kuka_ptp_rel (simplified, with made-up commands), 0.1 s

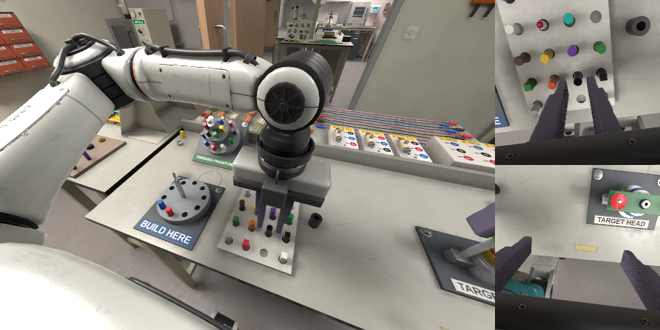R joints 128 59 -89 114 -57 111 -118, 334 -261 203, 0 0 -100, 0 -100 0, 128. L joints 104 24 -85 119 106 -92 99, 320 48 66, 0 0 -100, 5 -100 0, 27. Torso joints 308. Base. Head 21 43. Camera 147 30 382, 68 27 -68, 36 -93 0

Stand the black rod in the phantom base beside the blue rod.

L: PTP_REL {A1 -0.79, A2 0.03, A3 -0.74, A4 0.45, A5 -1.15, A6 0.64, A7 0.22}
